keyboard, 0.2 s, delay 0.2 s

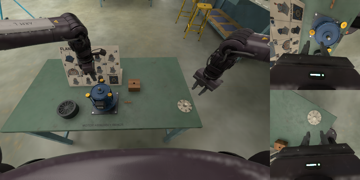R 343 483 331, 0 100 0, 54 0 -84, 35. L -238 468 421, 0 100 1, 23 1 -97, 35. Base. Camera 1480, 0 82 57, 100 0 0

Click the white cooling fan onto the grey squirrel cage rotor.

R> d5 f44 w5 e1 z10 L> a22 r12 s21 q16
